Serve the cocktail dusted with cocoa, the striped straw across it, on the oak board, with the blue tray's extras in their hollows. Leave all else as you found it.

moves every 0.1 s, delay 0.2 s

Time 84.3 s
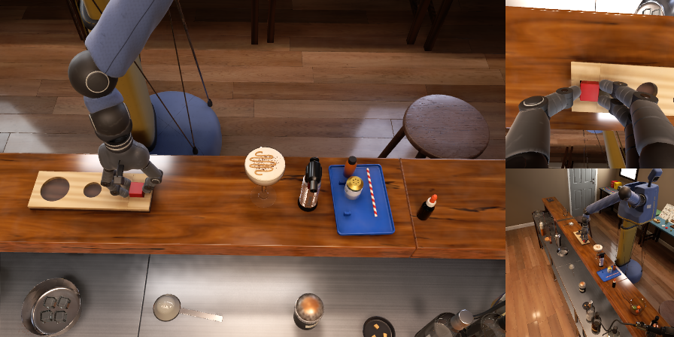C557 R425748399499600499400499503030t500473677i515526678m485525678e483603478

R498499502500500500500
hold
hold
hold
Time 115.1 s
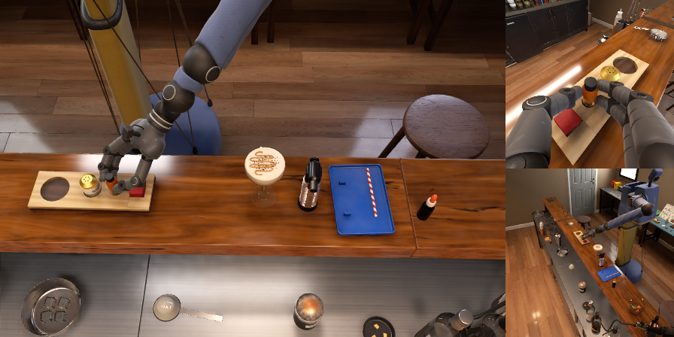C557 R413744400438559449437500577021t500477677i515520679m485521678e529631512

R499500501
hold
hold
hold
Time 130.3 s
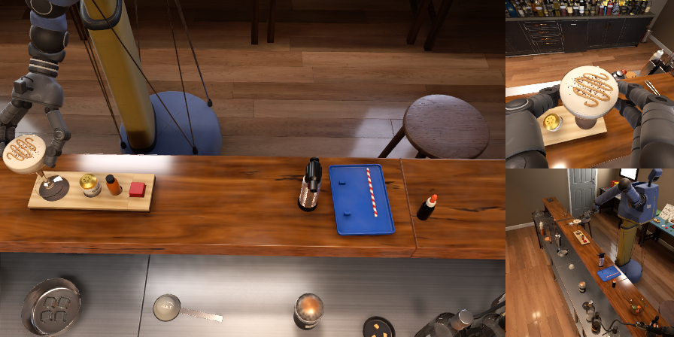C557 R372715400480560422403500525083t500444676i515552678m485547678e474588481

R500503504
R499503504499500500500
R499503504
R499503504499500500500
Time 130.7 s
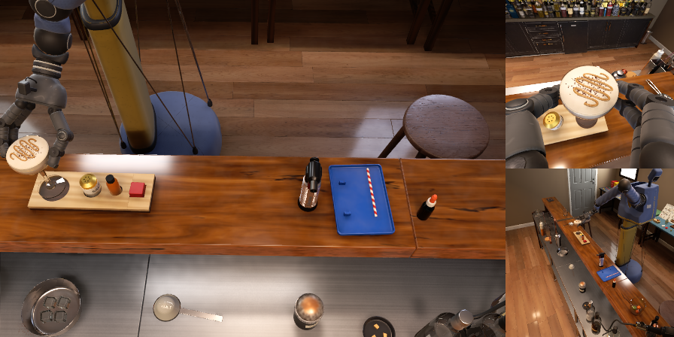C557 R373717401479559422403500525083t500444676i515552678m485547678e474589480

R500502503
R500502503499500499500
R499502503
R499502502
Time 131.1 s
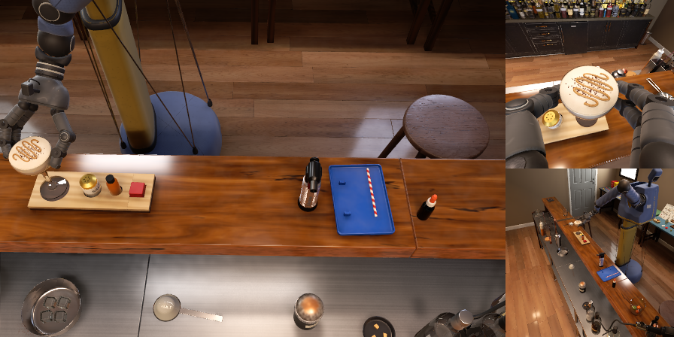C557 R373719402479558421403500525083t500444676i515552678m485547678e474591479

R499502501
R498502501
R498501502
R498502502
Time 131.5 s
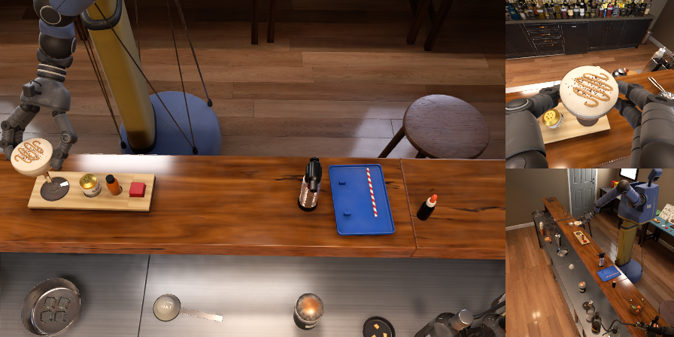C557 R373721402480557421403501525083t500444676i515552678m485547678e473592478

R499498502
R499497501
hold
hold
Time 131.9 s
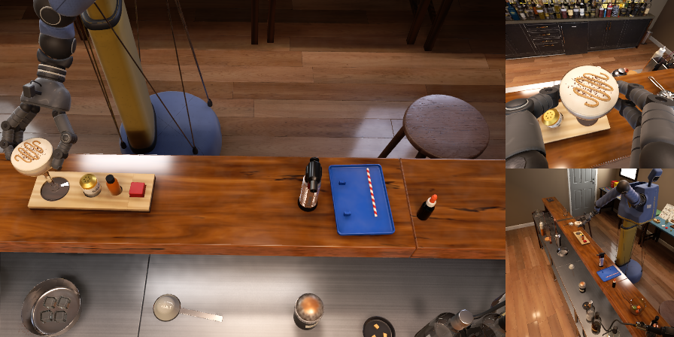C557 R373721402480557421403501525082t500445676i515552678m485546678e473592478

hold
hold
hold
hold
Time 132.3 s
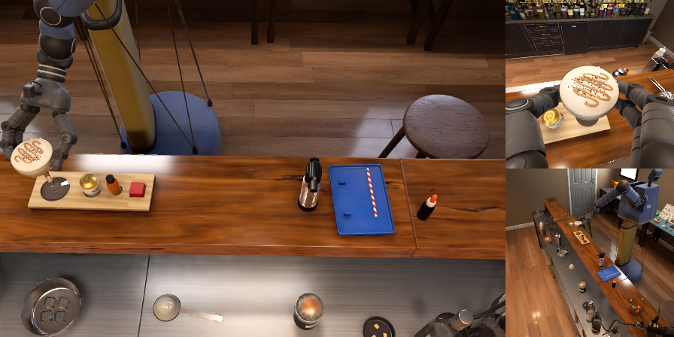C557 R373721402480557421403501525082t500445676i515552678m485546678e473592478

hold
hold
hold
hold
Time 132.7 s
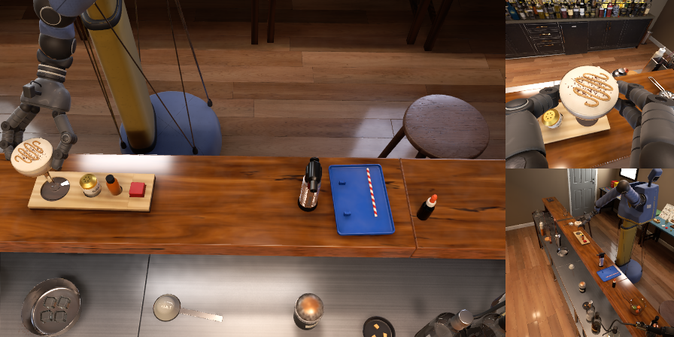C557 R373721402480557421403501525082t500445676i515552678m485546678e473592478

hold
hold
hold
hold
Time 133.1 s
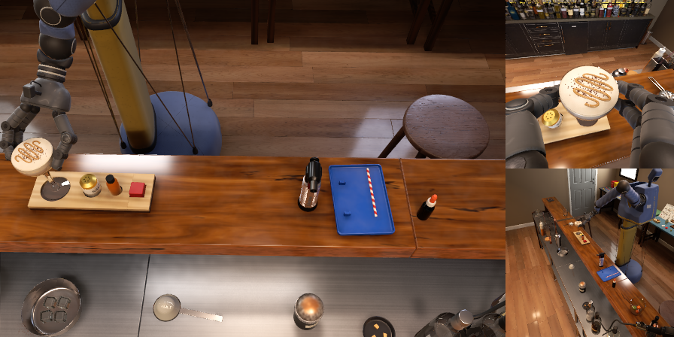C557 R373721402480557421403501525082t500445676i515552678m485546678e473592478

hold
hold
hold
hold
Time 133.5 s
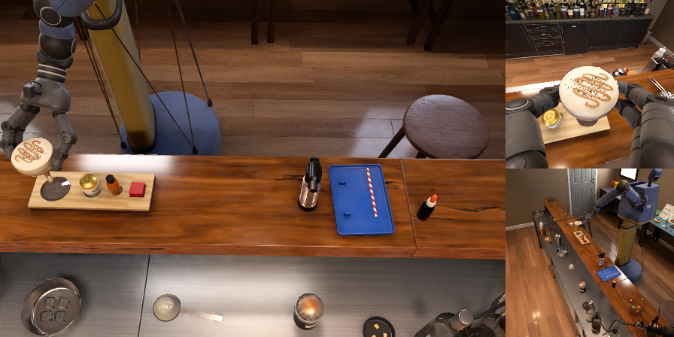C557 R373721402480557421403501525082t500445676i515552678m485546678e473592478

hold
R498497502
R498496501500500501500
R497496500
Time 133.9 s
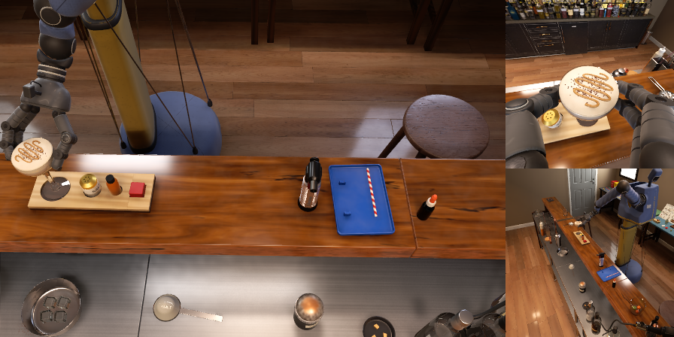C557 R373721402480557421403501525082t500445676i515552678m485546678e473592478

R497496500
hold
hold
hold
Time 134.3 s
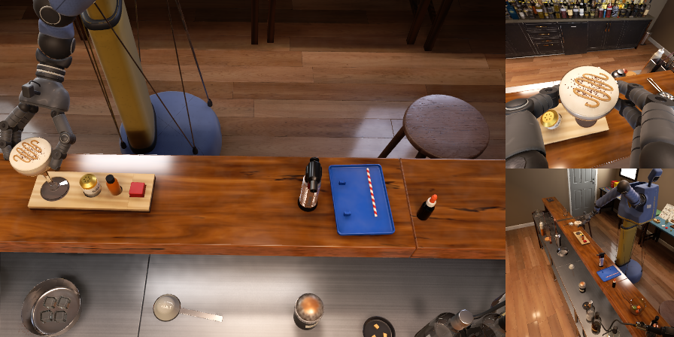C557 R373720402479557421403500525082t500445676i515552678m485546678e474592478

hold
hold
hold
hold
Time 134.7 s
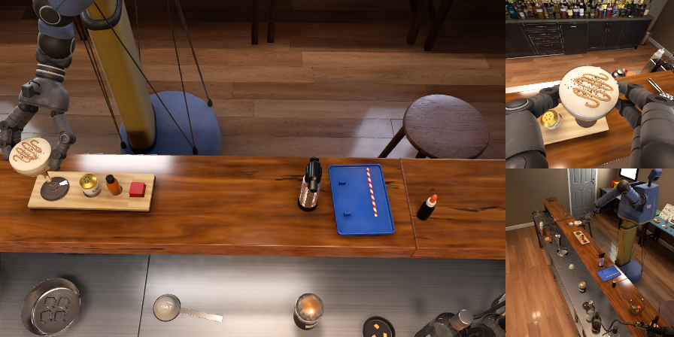C557 R373720402479557421403500525082t500445676i515552678m485546678e474592478

hold
hold
hold
R498500502500500499500
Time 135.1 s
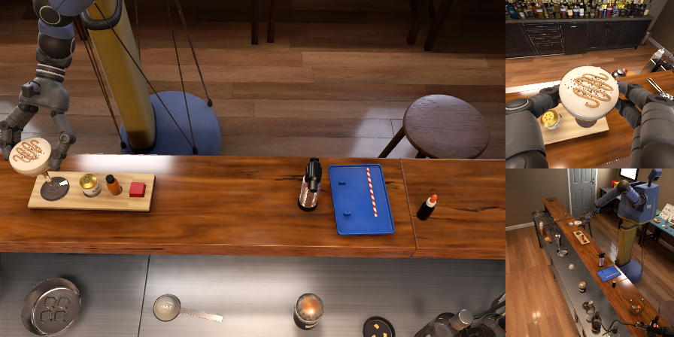C557 R373720402479557421403500525082t500445676i515552678m485546678e474592478

R498502502
R498503501
R499502501
R499501502
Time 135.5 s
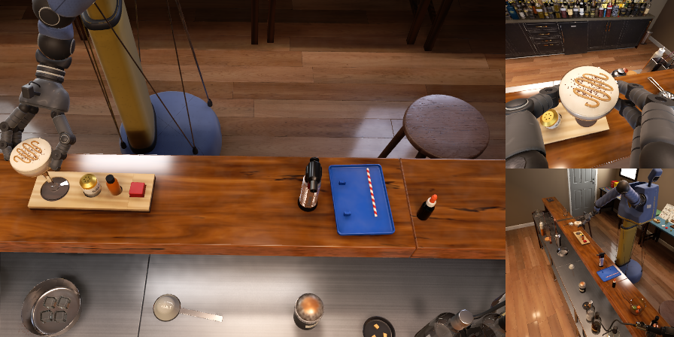C557 R373721402480558421403501526082t500445676i515552678m485546678e473593478

R499501502
R499502502
R498502501
R499498501
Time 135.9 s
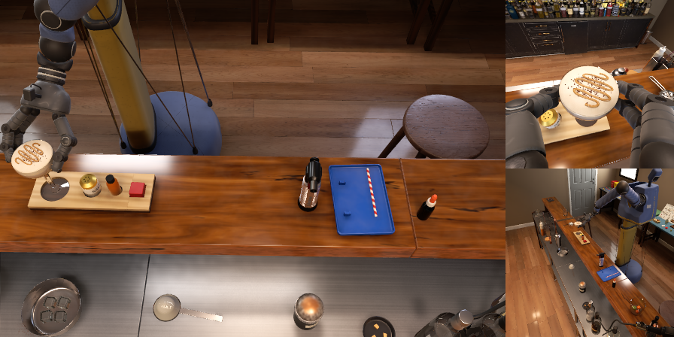C557 R373723402480558421403501526082t500445676i515552678m485546678e473594477

hold
R498498501
hold
R498498502
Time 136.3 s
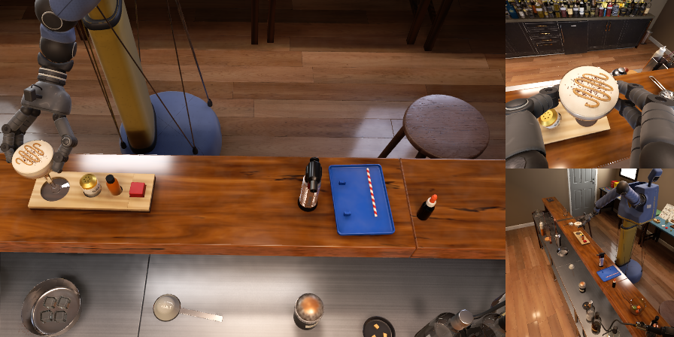C557 R373723402479557421403501526081t500445676i515551678m485546678e473594477

hold
hold
hold
hold
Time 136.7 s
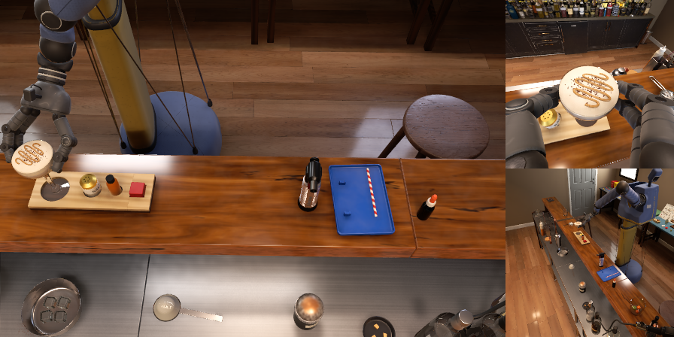C557 R373723402480557421403501526081t500445676i515551678m485546678e473594477

hold
hold
hold
hold
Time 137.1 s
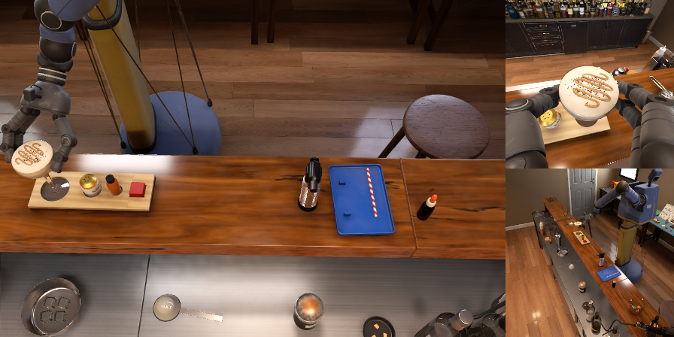C557 R373723402480557421403501526081t500445676i515551678m485546678e473594477

hold
hold
hold
hold
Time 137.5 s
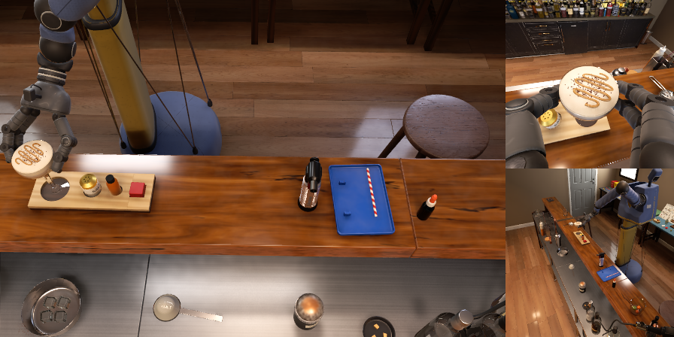C557 R373723402480557421403501526081t500445676i515551678m485546678e473594477

hold
R499498502
R499498503
hold
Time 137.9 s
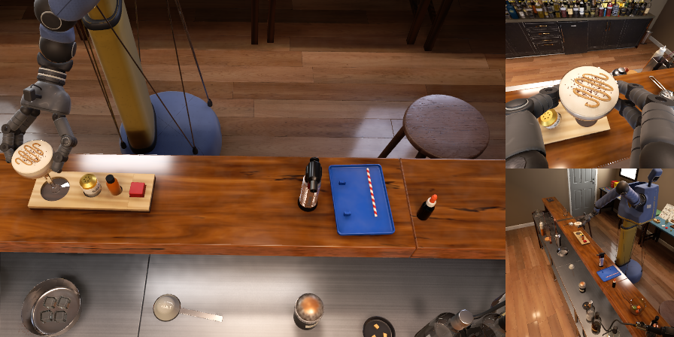C557 R373723402480557421403501526081t500445676i515551678m485546678e473594477

hold
hold
hold
hold
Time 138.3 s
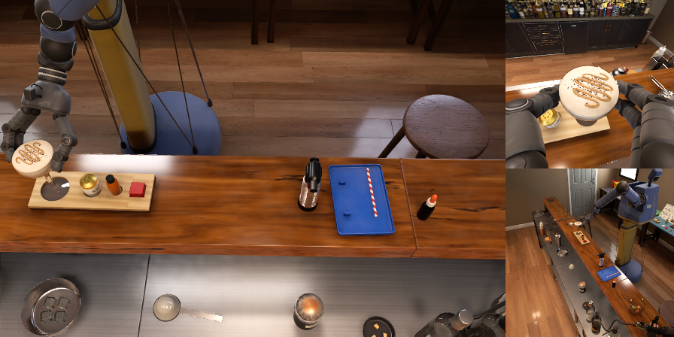C557 R373723402479557421403501526081t500445676i515551678m485546678e473594477

hold
hold
hold
Rt500510500i500488499m500494500
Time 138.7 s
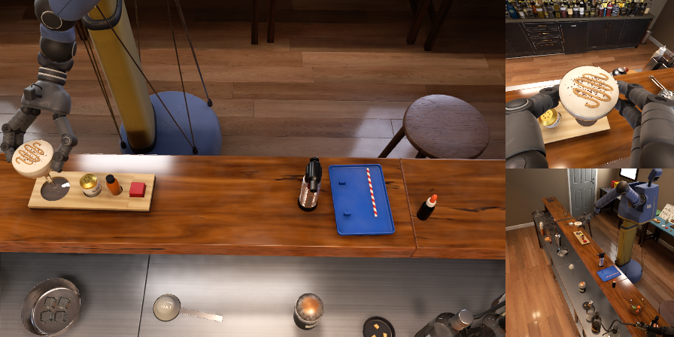C557 R373723402479557421403501526081t500445676i515551678m485546678e473594477

Rt500508500i500490499m500495500
Rt500506500i500491499m500496500
Rt500505500m500497500
Ri500492500m500498500
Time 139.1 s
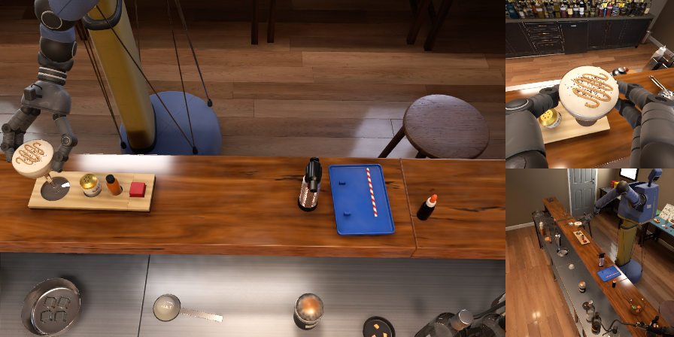C557 R373723402479557421403501526082t500444676i515551678m485546678e473594477

Rt500505500i500493500
Rt500504500m500499500
hold
Ri500494500
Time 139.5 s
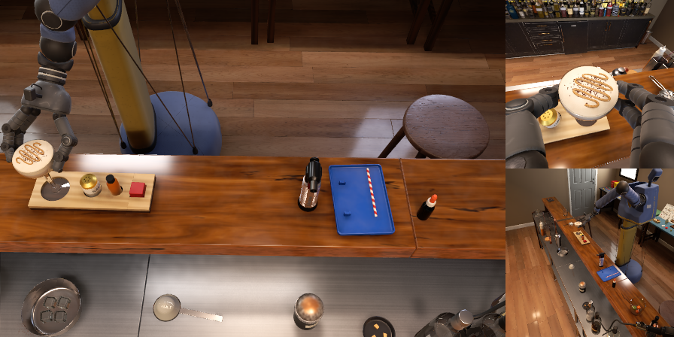C557 R373723402479557421403501526083t500444676i515551678m485546678e473594477

hold
hold
hold
R499499501t500503500i500496500m500499500
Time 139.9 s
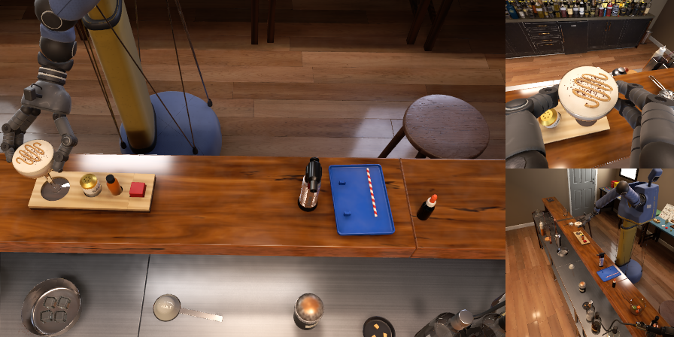C557 R373723402479557421403501526083t500444676i515551678m485546678e473594477

Rt500501500i500499500
Rt500499500i500501500m500501500
Rt500498500i500502500m500502500
Rt500497500i500503500m500504500
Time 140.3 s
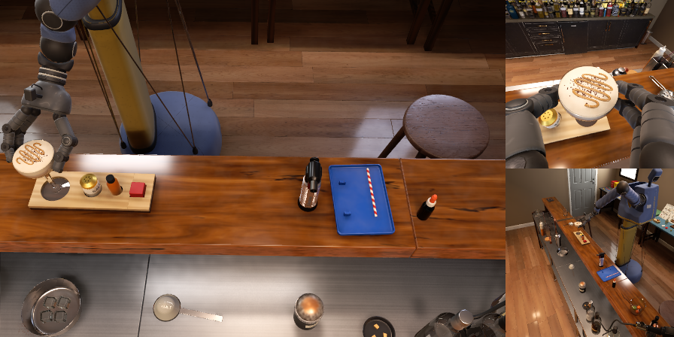C557 R373723402479557421403501526083t500443676i515552679m485546678e473594477

Rt500496500i500505500m500505500
Rt500490500i500510500m500516500
Rt500489500m500514500
Rt500494500
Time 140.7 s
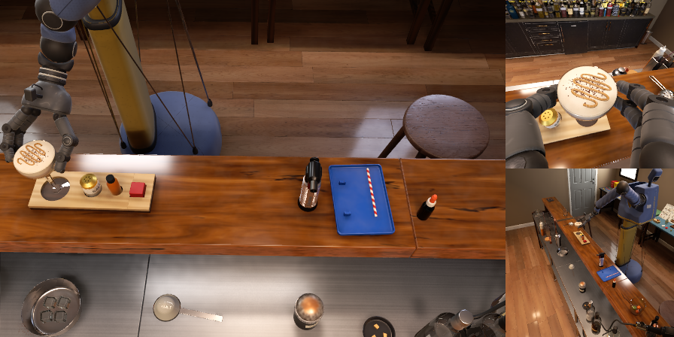C557 R373723402479557421403501526092t500439676i515556679m485551678e473594477

Rt500502500
hold
hold
hold
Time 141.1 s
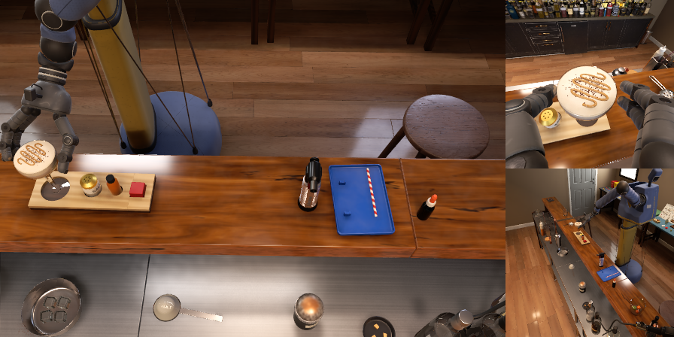C557 R373723402480557421403501526108t500433677i515563679m485563678e473594477

Rt500501500
hold
hold
Rt500498500i500503500m500503500
